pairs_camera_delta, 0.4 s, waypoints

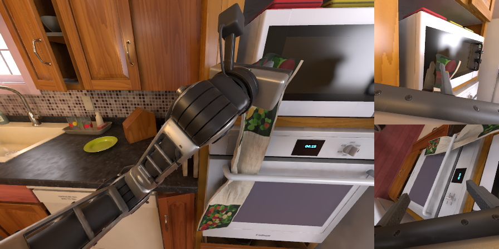R 560 52 149, -55 46 69, -49 -85 18, 110. L 162 -120 260, 68 -52 52, 73 40 -55, 3. Head 10 24. Camera 1354, 0 -91 -41

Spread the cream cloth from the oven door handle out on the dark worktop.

R: position x=+0 y=+0 z=+0 | L: position x=-9 y=-89 z=-47 rotation rx=-5.1 ry=-2.1 rz=-4.2 grip=-2 | head pan=+0.0 tilt=-0.1
